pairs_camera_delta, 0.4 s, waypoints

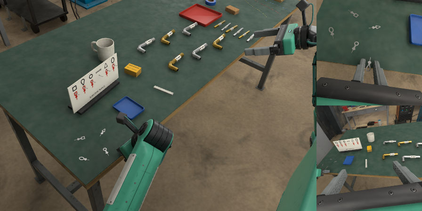R 298 -197 890, -83 -2 56, 46 -60 65, 110. L -107 137 912, -48 27 83, 66 -51 55, 20. Camera 761, 4 -71 -71

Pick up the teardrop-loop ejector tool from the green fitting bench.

R: position x=+0 y=+0 z=+0 rotation rx=+0.1 ry=+0.0 rz=+0.0 | L: position x=+6 y=+3 z=-3 rotation rx=-0.2 ry=+0.1 rz=+0.0
